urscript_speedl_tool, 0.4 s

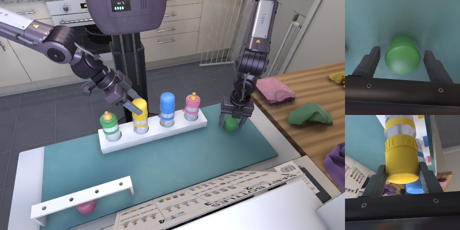R -100 498 502, 60 80 5, -9 1 100, 51. L 257 630 544, 0 100 0, 99 0 -17, 70. Base. Camera 670, 2 73 68, 100 -3 0

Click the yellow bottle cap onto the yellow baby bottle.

speedl(in_tool([0.006, 0.001, 0.008, 0.00, 0.00, 0.00]), a=5) # right
rq_move(168) # right
speedl(in_tool([0.001, -0.001, -0.001, 0.00, 0.00, 0.00]), a=5) # left
rq_move(92) # left
set_base([0.000, 0.000, 0.000])
